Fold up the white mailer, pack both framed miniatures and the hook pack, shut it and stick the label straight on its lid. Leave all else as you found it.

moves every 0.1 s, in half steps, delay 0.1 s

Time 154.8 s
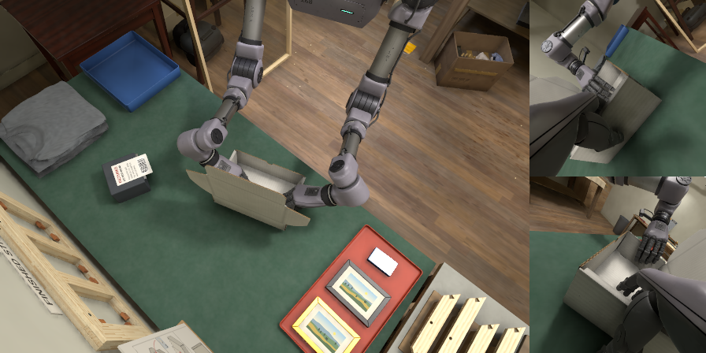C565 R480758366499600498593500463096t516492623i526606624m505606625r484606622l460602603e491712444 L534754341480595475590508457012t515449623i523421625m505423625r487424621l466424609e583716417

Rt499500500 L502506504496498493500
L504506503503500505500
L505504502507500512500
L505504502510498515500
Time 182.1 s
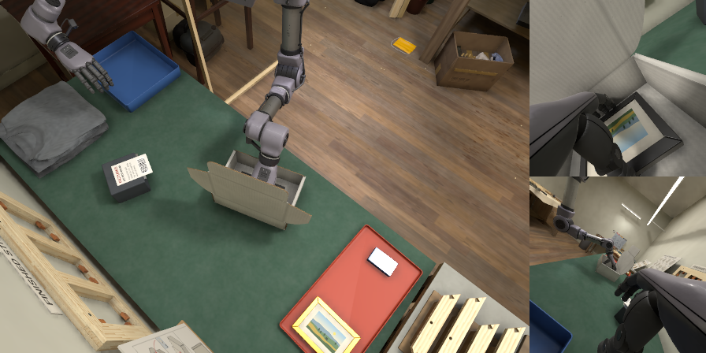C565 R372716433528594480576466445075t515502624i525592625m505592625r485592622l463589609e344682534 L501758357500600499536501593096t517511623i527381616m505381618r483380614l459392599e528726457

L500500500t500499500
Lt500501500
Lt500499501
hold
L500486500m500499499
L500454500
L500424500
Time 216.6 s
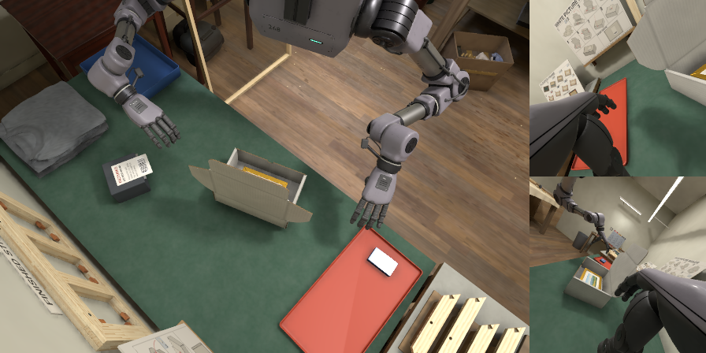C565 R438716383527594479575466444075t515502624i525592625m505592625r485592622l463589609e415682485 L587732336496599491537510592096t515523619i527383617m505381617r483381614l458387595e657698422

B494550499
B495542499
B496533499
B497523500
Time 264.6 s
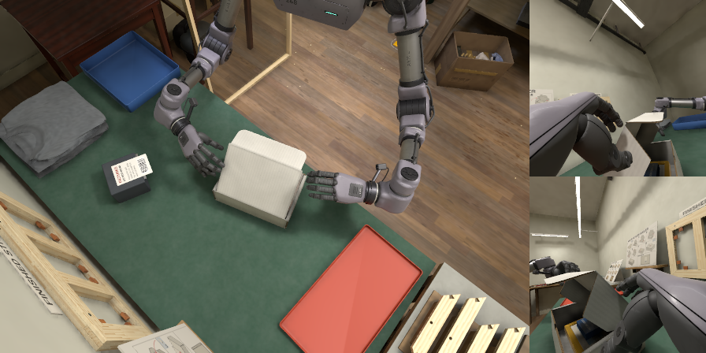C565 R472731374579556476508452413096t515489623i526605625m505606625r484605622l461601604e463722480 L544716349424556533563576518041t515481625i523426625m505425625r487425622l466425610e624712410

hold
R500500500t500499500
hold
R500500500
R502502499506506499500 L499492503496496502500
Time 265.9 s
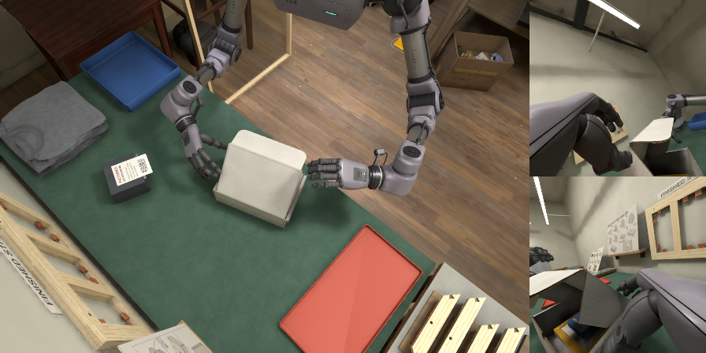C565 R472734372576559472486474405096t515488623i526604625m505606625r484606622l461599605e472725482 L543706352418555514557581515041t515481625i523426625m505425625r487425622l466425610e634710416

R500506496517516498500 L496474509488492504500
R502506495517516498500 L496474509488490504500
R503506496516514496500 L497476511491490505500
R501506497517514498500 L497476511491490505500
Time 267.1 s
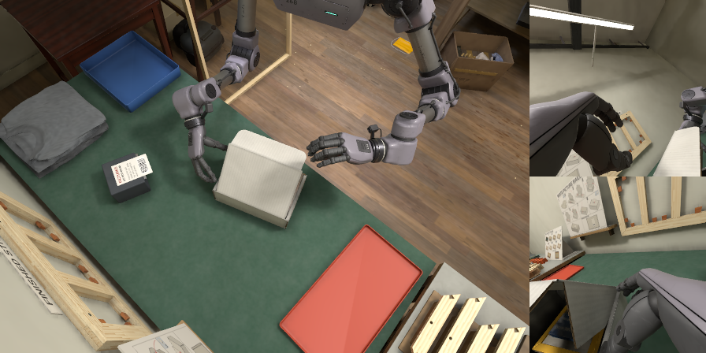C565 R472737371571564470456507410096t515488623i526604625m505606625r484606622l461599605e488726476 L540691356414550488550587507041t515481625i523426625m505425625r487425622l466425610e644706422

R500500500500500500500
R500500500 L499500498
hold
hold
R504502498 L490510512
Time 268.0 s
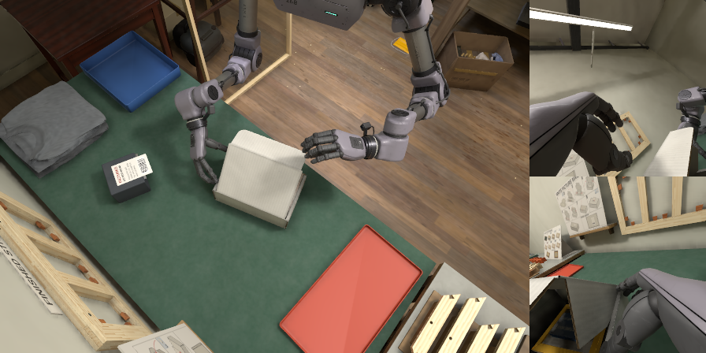C565 R474739370571564470457506410096t515488623i526604625m505606625r484606622l461599605e491726475 L535696363414550488549587507041t515481625i523426625m505425625r487425622l466425610e635715431

R506514499 L425512542
R503516501 L407502543
R498518501 L404500542
R501518502i500502499 L425510533
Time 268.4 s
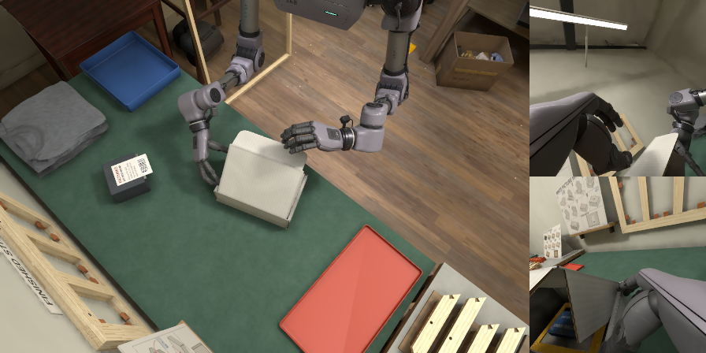C565 R475741369571564470456506410096t517487623i526604625m505606625r484606622l461599605e492726475 L519699371414549488549587507041t515481625i523426625m505425625r487425622l466425610e600728445

L453528523
Rt496503501i500504499 L477542512
L483546511
Rt495503501i500504498 L490546510
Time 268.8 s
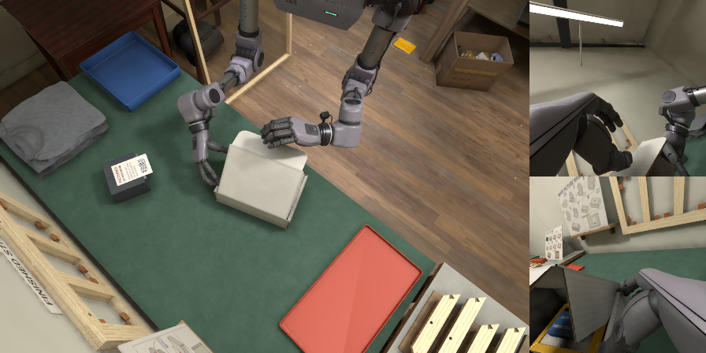C565 R475741369571564469457505410096t518486623i526604625m505606625r484606622l461599605e491726475 L509705375414550488549587507041t515481625i523426625m505425625r487425622l466425610e586728453

Rt494503501i500504499 L497548506
R504518503504502500500t494504501 L501550502
Rt493504501 L499552498
L496550493t499503500
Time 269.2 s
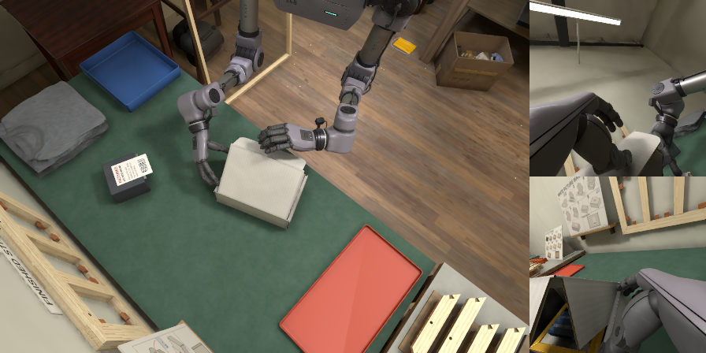C565 R475741369571564469457505410096t518486623i526605624m505606625r484606622l461599605e491726475 L508715376414550488549587507039t516479624i523426625m505425625r487425622l466425610e589728455

Rt493505501 L495548487
Rt492505501 L495536487
L498516492t498504500
R502518504t491506501 Lt498504500m500502500
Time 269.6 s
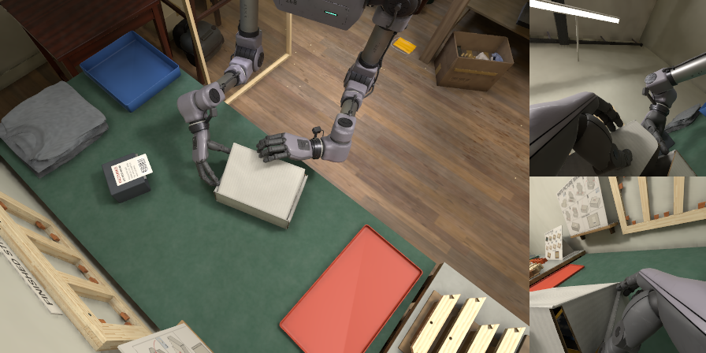C565 R475741369571564470457505410096t517486623i526605624m505606625r484606622l461599605e491726475 L507723375414550489549587507039t516479624i523426625m505424625r487425622l466425610e590728454

Lt497504500
Rt491506501 Lt497504500
Rt490506501 L502508499m500503500
Rt490507501i500502499 L503522501499498498500t496504501
L505532504
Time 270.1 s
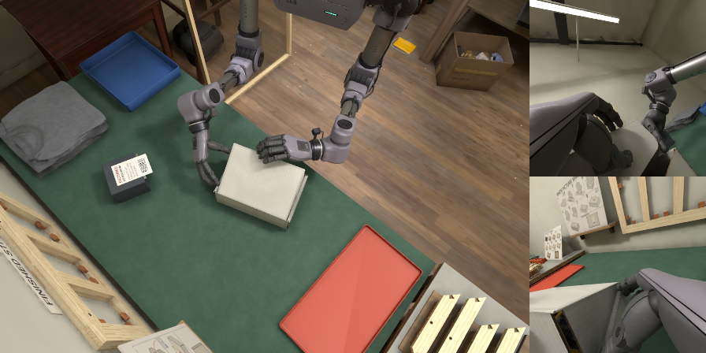C565 R475741369571563470456506410096t517486623i526606624m505606625r484606622l461599605e491726475 L507724374414549488549587507041t517480624i523426625m505423626r487425622l466425610e590728454

Rt490507501i500501499 L506536508500498500500m500505500
Rt490508501i500500499 L506534508t496503500m500504499
Rt489508501i500498500 L506534511
Ri500496501 L504526507
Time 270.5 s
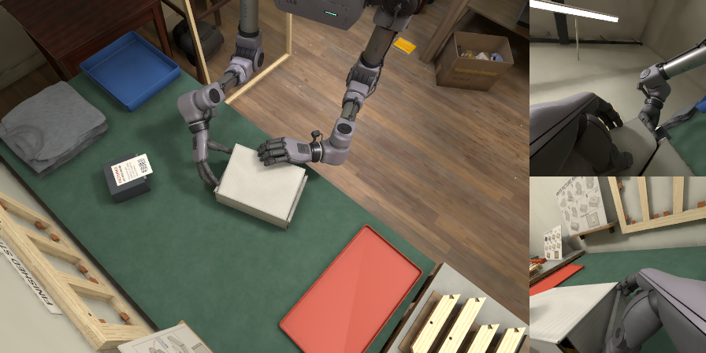C565 R475741369571563470456506410096t516486622i526607623m505606625r484606622l461599605e491726475 L508730376414549487549587507043t515483625i523425625m505424626r487425622l466425610e593728456

Ri499493503 Lt497500500m500505499
Rt489509501i499491503
R503518505t489510502i499489504
Ri499487504 Lt498499499
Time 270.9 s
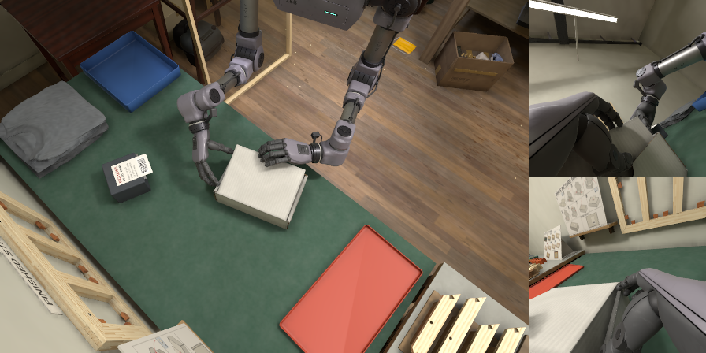C565 R475740369571563469456506410096t516486622i526605624m505606625r484606622l461599605e492726475 L508733377414549487549587507043t514483625i523425625m505424626r487425622l466425610e593728456

Rt489511502i499486503 Lm500506499
Rt489511502 Lm500506498
R501516506 L502504499504498498500t498498500
R498510508t489512502 L506508499509498495500m500507499
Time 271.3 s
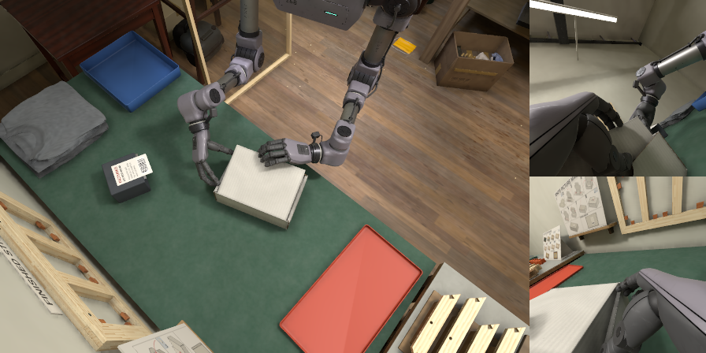C565 R475740369571563469456506411096t515486622i526602625m505606625r484606622l461599605e492726475 L508733377414549487549587507043t514483624i523426625m505424626r487425622l466425610e593728456

R494504510i499489503 L509510500512498493500t498498500m500507499
R491498509i499490503 L509510500514496492500t499499500
R490494507501498502500t492508501i499494501 L508510502514496492500m500506498
R491488505t497503501i500500499 L508512502514498492500t499503500
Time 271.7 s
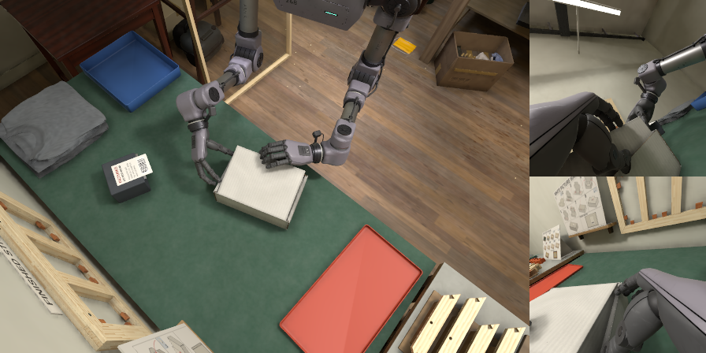C565 R473740370571564470456507411089t506495624i525592628m505606625r484606622l461599605e490727475 L510735377416554490552584515036t514477624i523425625m505426625r487425622l466425610e593728458

R494484501t506495499i501511497 L510514502514498492500t500505500
R494484501t509492499i502516496 L508514502512498493500t501504500m500504499
R490484503500498500500t508493499i501515496 L505520509509498495500t502501500
R490484503 L503530514m500503499
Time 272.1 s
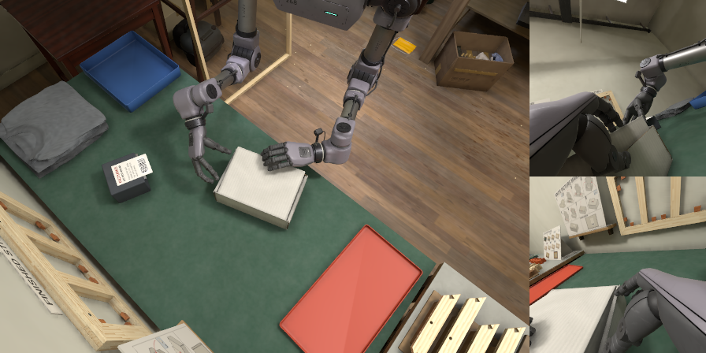C565 R472737370571564470456507410094t511492624i525597627m505606625r484606622l461600604e488726475 L511737377419558494555580523040t514481624i523425625m505427625r487425622l466425610e593728458

R490484503 L502538517
R492486502 L501542515m500502500
R492490502 L498532510
L497518504m500501500
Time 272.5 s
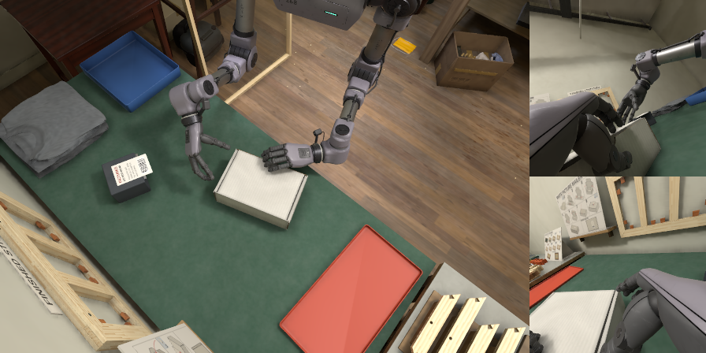C565 R470733371571564471457507410096t515488623i526604625m505606625r484606622l461600604e484726475 L512745381419558495556579524040t515481624i523425625m505427625r487425622l466425610e594728461

L498508501501500497500
Lm500502500
hold
Lm500503501
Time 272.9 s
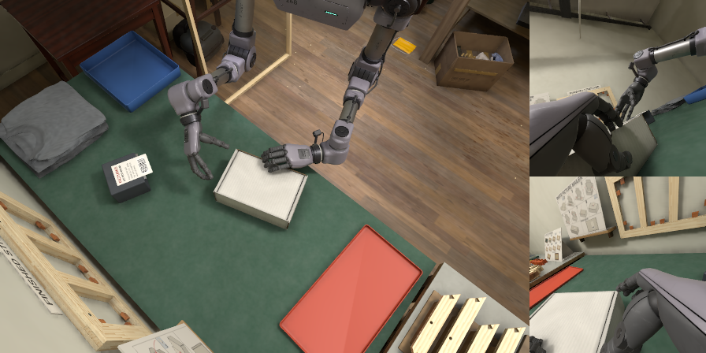C565 R470733371571564471457507410096t515488623i526604625m505606625r484606622l461600604e484726475 L512745381419559494556579524041t515481624i523425625m505425625r487424622l466425610e594728461

Lr500502500
hold
Lm500504500
hold
Lr500503500
hold
Lr500503499
Lm500504500
Lm500505499
hold
Lr500503500
R501500502 Lr500503500
hold
hold
hold
Lr500504500
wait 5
Lm500505499
hold
hold
hold
R491488505t500507501i500498500m500498500r500498500l501497502 L510482502t500503500i500497500m500502499r500501500l499497500
R481476508t500510501i499494500m500494500r501494500l501494503 L520458503t500506501i501494500m500498500r500497500l499494500
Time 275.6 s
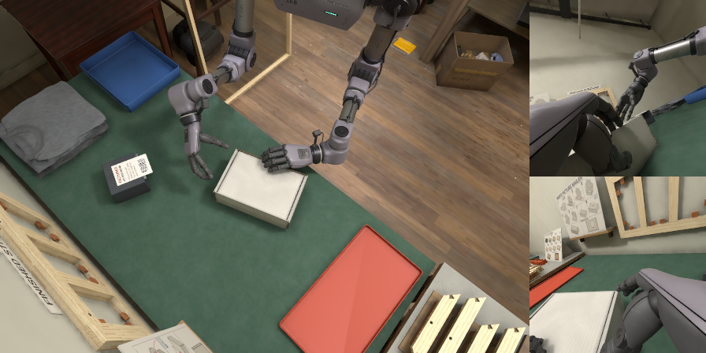C565 R470733371571564471457507410096t515488623i526604625m505606625r484606622l461600604e484726475 L512745381419558494556579524041t515481624i523425625m505425625r487425622l466425610e594728461

R478468510t500512501i499492500m500491500r501491500l502492503 L526440502t500509500i501491500m500490500r499490500l498492500
R475472509497500504500t500511500i499492499m500490500r501490500l502492503 L527440499t500511500i501490500m500486501r499487500l498490500
R468482512492504520500t500511500i499492499m500489500r501490500l502492502 L528448494t500511500i501489500m500486500r499487500
R460494519488508538500t500510500i499491500m500489500r501490500l502492501 L530458488t500511500i501489500m500487500r499488500l499494499
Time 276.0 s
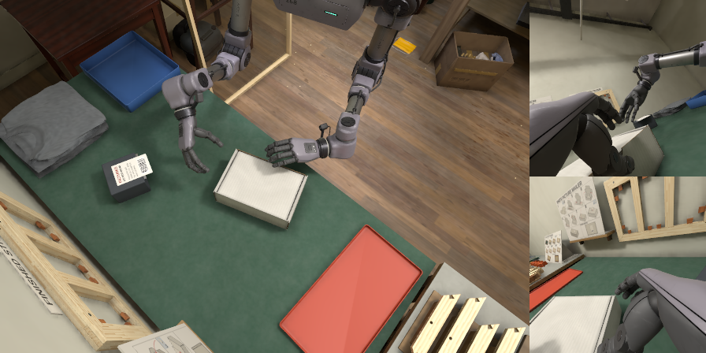C565 R464727373569565470457504410075t515504624i525593625m505595625r485595622l463590608e478726477 L517734381420559495557579525062t515492624i524414626m505415625r486415622l464413610e600727461

R461502521485510549500t500511500i499490500m500489500r501490500l502491501 L532464483t500509500i501492500m500491500r499491500l499493497
R460504519483512550500t500511500i499489500m500490500r501489500l502491500 L534464482
R458504520483512550500t500511500i499489500m500490500r501489500l502490500 L533464480i500498500
R457504521483512550500t500509500i499489500m500489500r501489500l502490500 L532466483l500500501
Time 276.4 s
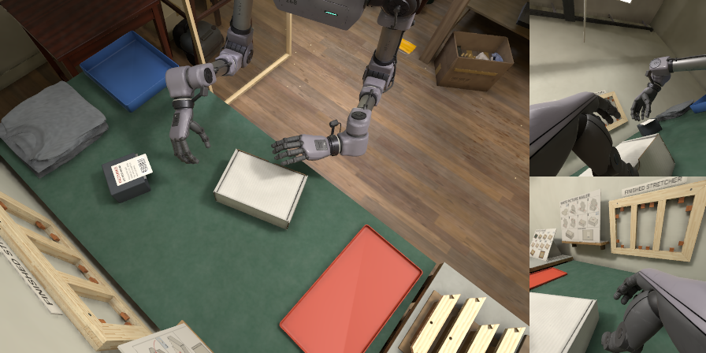C565 R456727376546579459453483414052t515515624i524581625m505583625r486583622l465579610e482727482 L523727378420559495557579525082t515502624i525405626m505405625r485404622l462406607e608727457

R458504520486512550500t500507500i499490500m500489500r501490500l501496500 L530466484
R458506520484512551500t500502500i500495500m500495500r500495500l501496500 L532466483l500500501
R458508520483512550500t500502500i500497500m500495500r500495500 L533464480
R458510520483512550500t501506498i500497499m500498499 L531466481
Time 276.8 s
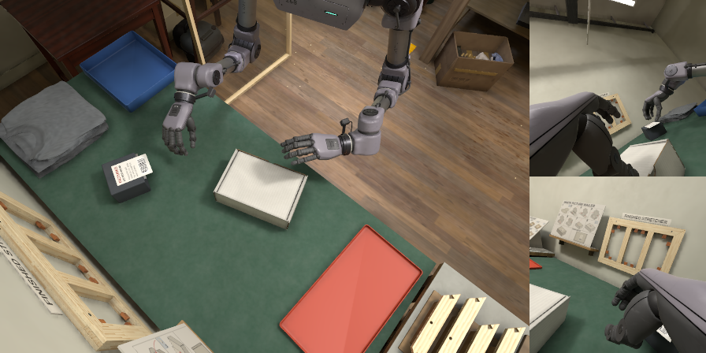C565 R445728380508583446458453422031t515524624i522569625m505571625r487571622l467570609e490728491 L531719374420559495557579525084t515503624i525404626m505404626r485404622l462407607e624723449

R456508519484512551500t500501500i500499500m500499500r500498500 L531464481
R459508517485512549500t500503500i500498500m500499500 L530468484
R476506510491508530500t501509498i500495499m500497499 L519480490
Rt500499500i500501500m500499500
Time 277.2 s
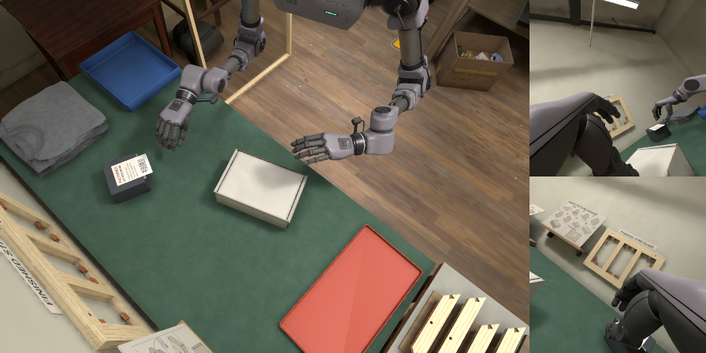C565 R436729383479576438470435431026t515527624i522567625m505569625r487568622l467569609e493728497 L536712371420559495557579525084t515503624i525404626m505404625r485404622l462406607e634718443

R497498499498500501500
R497500499
hold
hold
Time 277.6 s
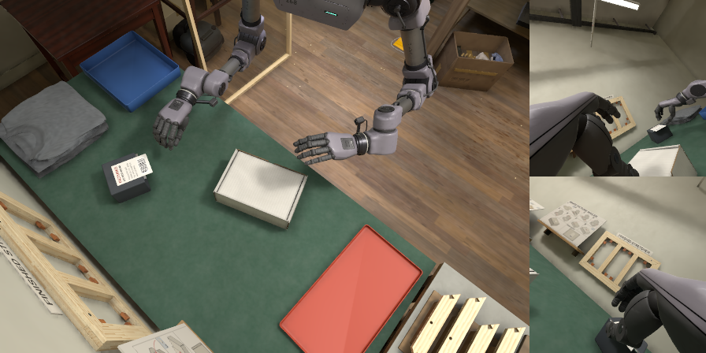C565 R434729383475573437473432432026t515527624i522568625m505568625r487568622l467569609e493728498 L537711370420559495556579525084t515503624i525404626m505404625r485404622l462406607e637716441

L500500500
R502500499
hold
hold
hold
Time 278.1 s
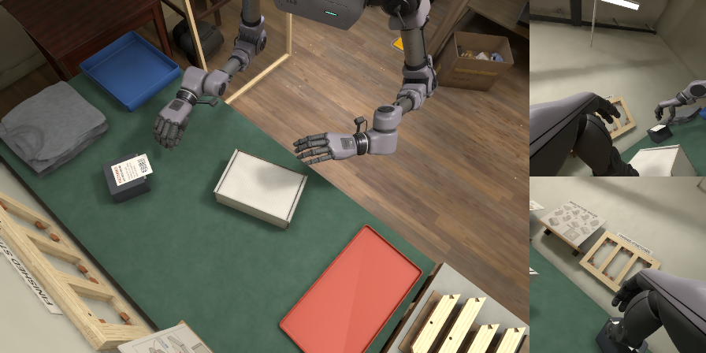C565 R434730383475573437473432432027t515526624i522568625m505568625r487568622l467569609e493728498 L537711370420559495556579525084t515503624i525404626m505404625r485404622l462406607e636717442

hold
B503504496
B507511488
B513519479
B519526471
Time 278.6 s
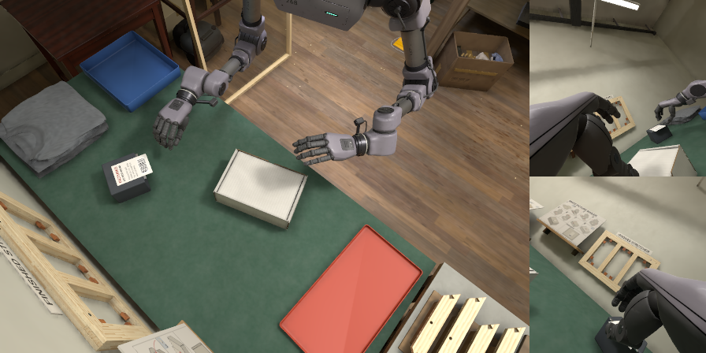C565 R434730384473573437471432433027t515526624i522568625m505568625r487568622l467569609e496728496 L536712368419559497557579523084t515503624i525404626m505404626r485404622l462406607e638717435

B524533464
B529540456
B532545450
B537549444
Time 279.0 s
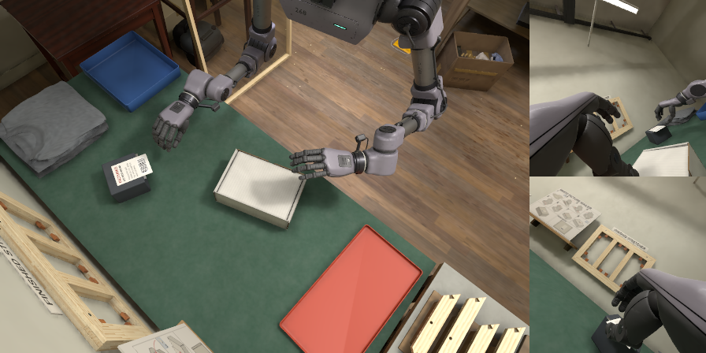C565 R433730381467573440464432436027t515526624i522568625m505568625r487568622l467569609e508728485 L533712355420559506559579517084t515503624i525404626m505404626r485404622l462406607e641717408

B540553440
B542555437
B544558433
B544558433
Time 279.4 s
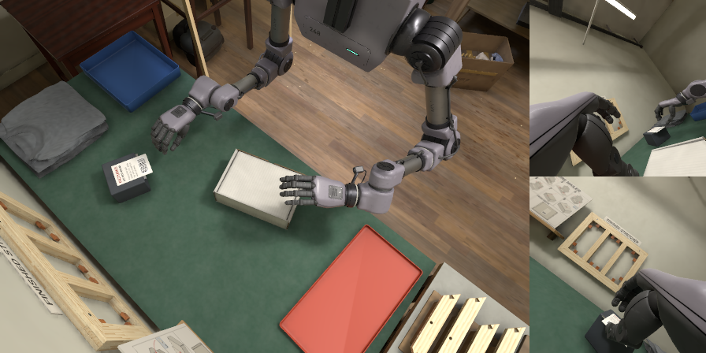C565 R431730378457573447453432444027t515526624i522568625m505568625r487568622l467569609e523728467 L525712335422559519561579506084t515503624i525404626m505404625r485404622l462406607e640717367

B544558434
B542556436
B541555438
B538551442
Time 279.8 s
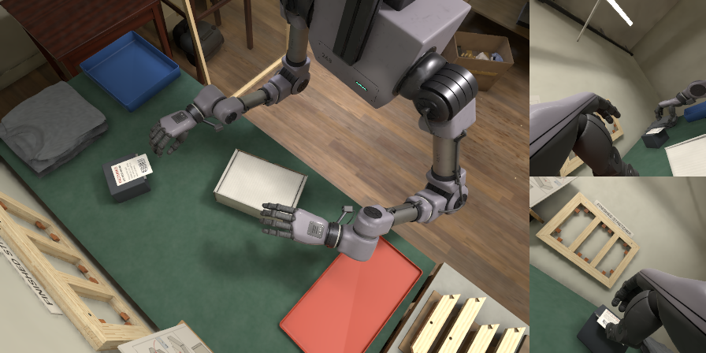C565 R428729376448573456444432454027t515526624i522568625m505568625r487568622l467569609e535728446 L512711315427559534561579495084t515503624i525404626m505404625r485404622l462406607e632717326

B535547447
B531542452
B527536459
B521529467
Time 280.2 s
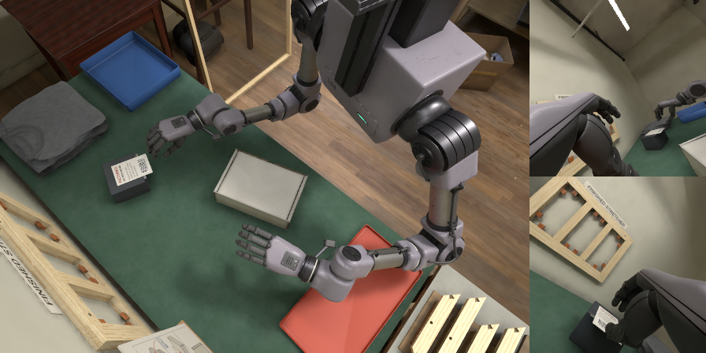C565 R425729374442573464437432463027t515526624i522568625m505568625r487568622l467569609e542728428 L499711301433559545560579485084t515503624i525404626m505404625r485404622l462406607e620717296

B515522476
B510515484
B505507492
hold
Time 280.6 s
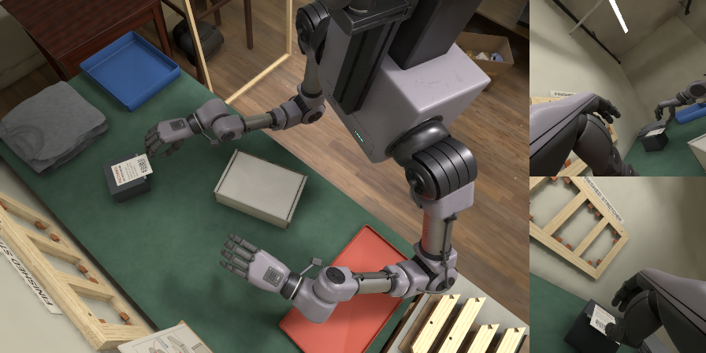C565 R424730373439573468435432467027t515526624i522568625m505568625r487568622l467569609e543728421 L493711296436559549559579482084t515503624i525404626m505404626r485404622l462406607e615717285

hold
hold
hold
hold
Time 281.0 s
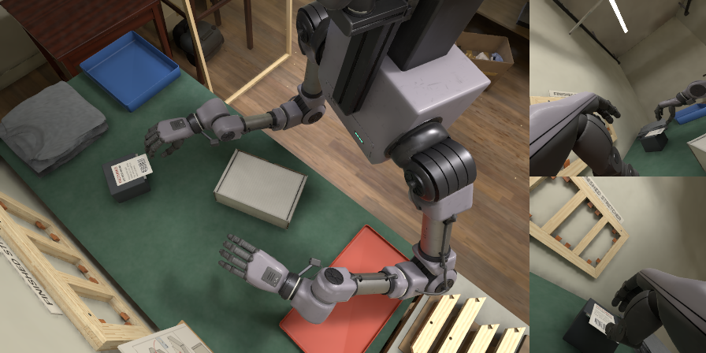C565 R424730374439573469435432467027t515526624i522568625m505568625r487568622l467569609e543728422 L493711297436559549559579482084t515503624i525404626m505404625r485404622l462406607e615717285

hold
R488534507
R473564510
R454564502500502500500
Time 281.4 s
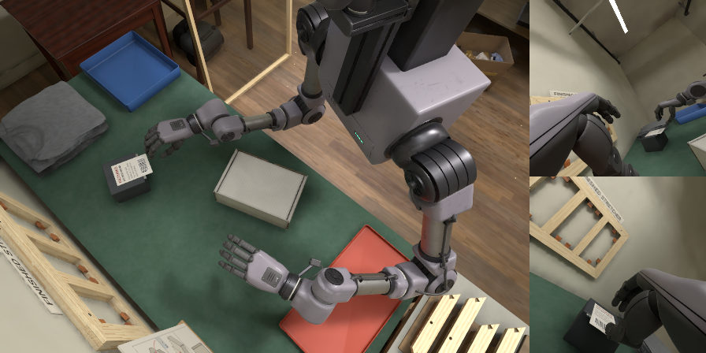C565 R422734374440573469435432467027t515526624i522568625m505568625r487568622l467569609e542728424 L493711296436559549559579482084t515503624i525404626m505404625r485404622l462406607e615717285

R442544488
R447522481
R465508485
R486500494
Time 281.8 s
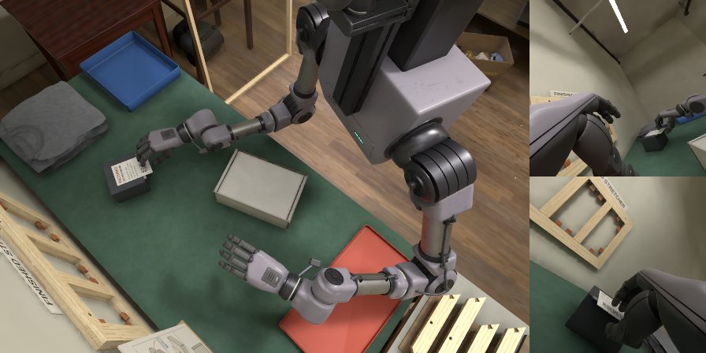C565 R412742372439573469435432467027t515526624i522568625m505568625r487568622l467569609e532728421 L493711296436559549559579482084t515503624i525404626m505404626r485404622l462406607e615717285

hold
hold
hold
Rt500502500i500498500m500497500r500496500l501496500
R499498503t500504500i500496500m500495500r500494500l501495500
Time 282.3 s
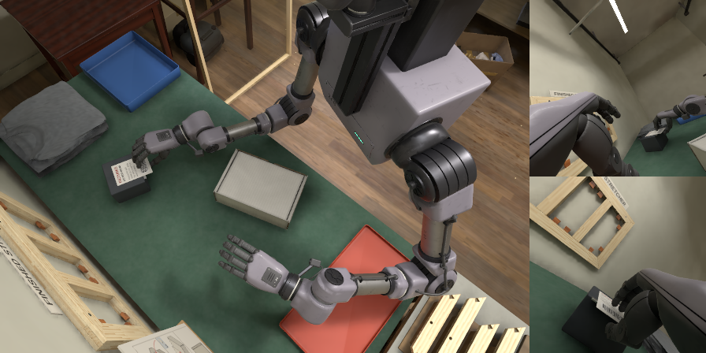C565 R411742372439573469435432467027t515526624i522568625m505568625r487568622l467569609e532728420 L493711296436559549559579482084t515503624i525404626m505404626r485404622l462406607e615717285

R499496503l501495500
Rt500503500i500496500m500495500r501494500l501494500
R500496500t500503500i500496500m500495500r501494500l501494500
Rt500503500i500496500m500495500r501494500l501494500
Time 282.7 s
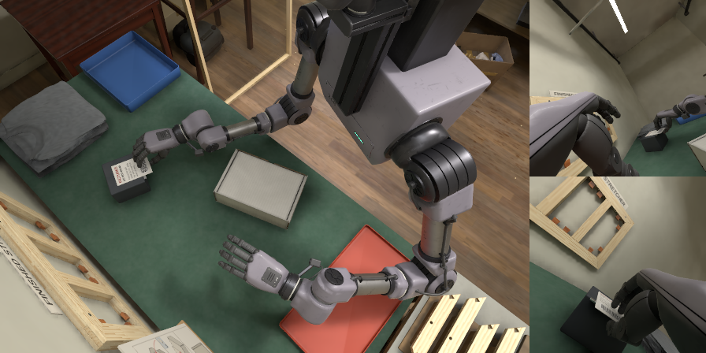C565 R411741372439573469435432467017t515530624i522563625m505561625r488561622l469561610e532728421 L493711296436559549559579482084t515503624i525404626m505404626r485404622l462406607e615717285

R498496501t500503500i500496500m500495500r501494500l501494500
Rt500503500i500496500m500495500r501494500l501494500
R497496499t500504500i500496500m500495500r500495499
R499494498t500504500i500495500m500495500
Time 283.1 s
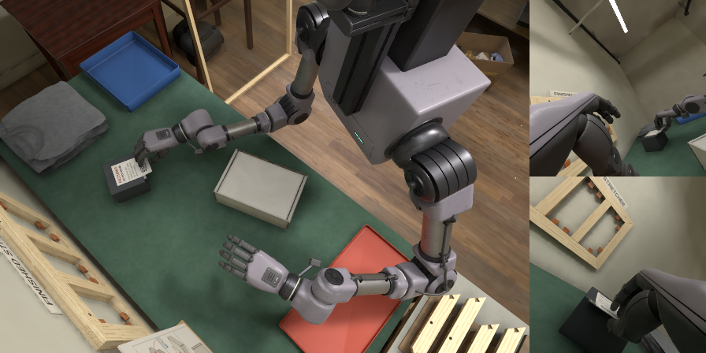C565 R410741372439573469435432467008t515534624i521558625m505555625r489553622l471554610e531728421 L493711296436559549559579482084t515503624i525404626m505404625r485404622l462406607e615717285

R496480497t500504500i500495500m500500499
R495464498t500499500i500495500m500501499
R491440496t500502500i500499500m500498500
R490426494501500502500t500506498i500498499m500496500
